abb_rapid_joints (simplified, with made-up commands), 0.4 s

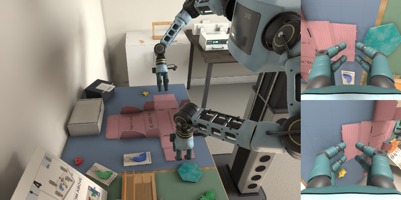R joints 67 67 -110 96 128 -40 -95, 386 -222 41, -3 63 -77, -2 77 63, 20, tips 18 -18 131, 19 18 131, -19 18 131, -19 -18 131. L joints 22 61 -53 113 60 -71 -44, 369 234 37, 1 -16 -99, -4 99 -16, 20, tips 18 18 131, 19 -18 131, -19 -18 131, -19 19 131. Torso joints 783. Base. Camera 507 771 690, -4 -81 -59, -100 6 -2
T_ROB_R: MoveAbsJ [67.0,66.8,-109.9,95.9,128.0,-40.0,-95.3], v10, fine, tool0;
T_ROB_R: g_MoveTo 20.2;
T_ROB_R: Set_thumb [18.3,-18.3,131.1];
T_ROB_R: Set_index [18.6,18.1,131.1];
T_ROB_R: Set_middle [-18.6,18.1,131.1];
T_ROB_R: Set_ring [-18.6,-18.0,131.5];
T_ROB_L: MoveAbsJ [21.8,60.6,-52.7,112.9,60.0,-71.2,-43.9], v10, fine, tool0;
T_ROB_L: g_MoveTo 20.0;
T_ROB_L: Set_thumb [18.5,18.3,131.1];
T_ROB_L: Set_index [18.6,-17.9,131.1];
T_ROB_L: Set_middle [-18.6,-17.9,131.1];
T_ROB_L: Set_ring [-18.6,18.5,131.1];
Set_torso [783.0];
Set_base [0.0,0.0,0.0];

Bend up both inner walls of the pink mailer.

T_ROB_R: MoveAbsJ [66.6,66.6,-109.9,95.5,127.8,-39.5,-95.5], v10, fine, tool0;
T_ROB_R: g_MoveTo 20.7;
T_ROB_R: Set_thumb [18.3,-18.4,131.2];
T_ROB_R: Set_index [18.6,18.3,131.2];
T_ROB_R: Set_middle [-18.6,18.3,131.2];
T_ROB_R: Set_ring [-18.6,-18.1,131.5];
T_ROB_L: MoveAbsJ [21.6,60.5,-52.9,112.6,59.3,-70.9,-43.9], v10, fine, tool0;
T_ROB_L: g_MoveTo 20.4;
T_ROB_L: Set_thumb [18.5,18.8,131.5];
T_ROB_L: Set_index [18.6,-18.1,131.2];
T_ROB_L: Set_middle [-18.6,-18.1,131.2];
T_ROB_L: Set_ring [-18.6,18.7,131.4];
Set_base [0.0,0.1,0.0];
